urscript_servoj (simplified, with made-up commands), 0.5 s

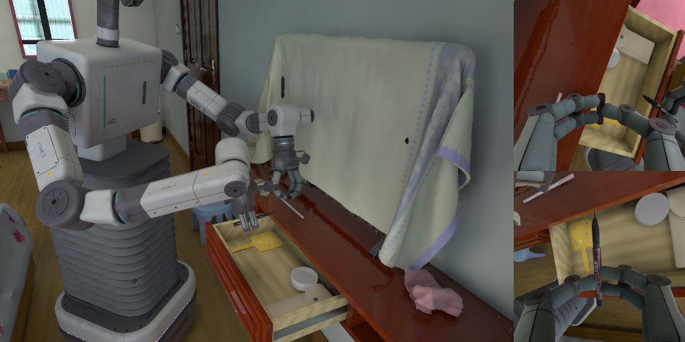R joints 52 28 -31 83 -119 96 -100, 614 -135 160, 1 37 -93, 62 -73 -29, 2, tips 0 -11 129, 12 8 130, -12 8 130. L joints 66 7 -40 67 -138 91 -79, 689 -22 192, 20 -24 -95, -42 -90 14, 3, tips 0 12 129, 12 -8 130, -12 -8 130. Torso joints 187. Camera 923 -860 656, -34 85 -40, 93 38 2
right: servoj([0.8989, 0.4859, -0.5331, 1.4425, -2.0757, 1.6753, -1.7511])
right: rq_move(252)
right: set_thumb([0.000, -0.011, 0.129])
right: set_index([0.012, 0.008, 0.130])
right: set_middle([-0.012, 0.008, 0.130])
left: servoj([1.1552, 0.1173, -0.6924, 1.1710, -2.4051, 1.5805, -1.3727])
left: rq_move(250)
left: set_thumb([0.000, 0.012, 0.129])
left: set_index([0.012, -0.008, 0.130])
left: set_middle([-0.012, -0.008, 0.130])
set_torso([0.187])

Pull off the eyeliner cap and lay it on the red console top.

right: servoj([1.0516, 0.4157, -0.7261, 1.2539, -2.3156, 1.7317, -1.8330])
right: rq_move(255)
right: set_thumb([0.000, 0.004, 0.119])
right: set_index([0.012, -0.006, 0.121])
right: set_middle([-0.012, -0.005, 0.121])
left: servoj([1.3078, 0.0306, -0.8704, 0.8676, -2.4338, 1.6359, -1.5953])
left: rq_move(255)
left: set_thumb([0.000, -0.004, 0.118])
left: set_index([0.012, 0.005, 0.122])
left: set_middle([-0.012, 0.005, 0.122])
